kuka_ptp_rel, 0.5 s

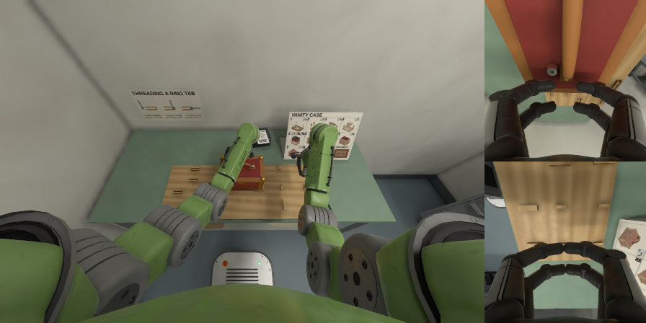R joints 13 7 31 77 117 151 104, 515 -299 187, 0 0 -100, 100 1 0, 0, tips 18 -8 128, 18 6 128, -18 7 128, -18 -7 129. L joints -25 35 0 64 102 142 145, 563 76 164, -1 41 -91, -100 -2 0, 27, tips 18 21 131, 18 -22 131, -18 -21 131, -18 21 130. Torso joints 842. Base. Head 0 56. Camera 106 -1 877, 56 0 -83, 0 -100 0

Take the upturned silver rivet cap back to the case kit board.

R: PTP_REL {A1 -0.03, A2 -0.08, A3 0.08, A4 0.05, A5 -0.07, A6 0.07, A7 -0.04}
R: SET_thumb({thumb_x 0.0, thumb_y 11.7, thumb_z -7.0})
R: SET_index({index_x 0.0, index_y -16.5, index_z -10.9})
R: SET_middle({middle_x 0.0, middle_y -16.0, middle_z -10.9})
R: SET_ring({ring_x 0.0, ring_y 15.6, ring_z -10.9})
L: PTP_REL {A1 -0.35, A2 -9.30, A3 6.29, A4 11.57, A5 1.03, A6 -1.97, A7 -22.10}
L: GRIP(24.0)
L: SET_thumb({thumb_x 1.0, thumb_y -0.3, thumb_z 0.4})
L: SET_index({index_x 0.0, index_y 2.1, index_z 0.6})
L: SET_ring({ring_x 0.0, ring_y -0.7, ring_z 1.3})
